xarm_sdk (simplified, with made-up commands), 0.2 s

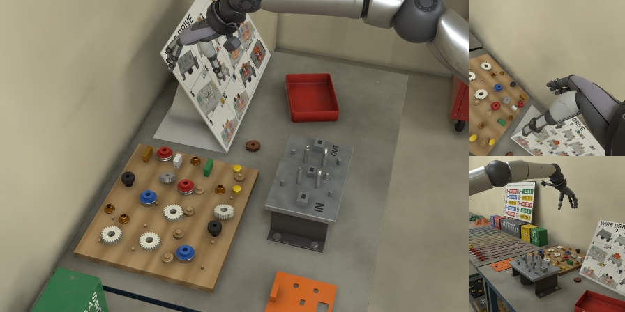R 669 -348 334, 0 0 -100, 98 -19 0, 81, tips 13 -10 103, 18 89 104, 3 90 105, -11 90 102. Base. Camera 503 636 1075, 7 -71 -70, -100 -10 1
arm.set_servo_cartesian([668.9, -347.7, 333.6, -179.9, -0.3, 79.0])
arm.set_gripper_position(850)
arm.move_thumb(12.6, -10.4, 103.3)
arm.move_index(17.7, 89.0, 104.3)
arm.move_middle(3.3, 89.6, 105.3)
arm.move_ring(-10.5, 89.9, 102.2)
base.move(0.0, 0.0, 0.0)

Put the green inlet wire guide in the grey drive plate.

arm.set_servo_cartesian([668.8, -347.1, 302.4, -179.9, -0.2, 79.0])
arm.move_thumb(12.5, -10.3, 103.3)
arm.move_ring(-10.6, 89.9, 102.2)
base.move(-0.2, 0.3, 0.0)
